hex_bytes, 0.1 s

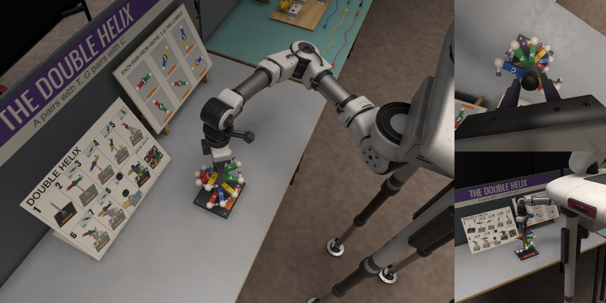R -27 840 526, 0 100 0, 21 0 -98, 42. Base. Camera 1803, 0 83 56, 100 0 0

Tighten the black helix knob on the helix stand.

800800800800800800FB7800800800
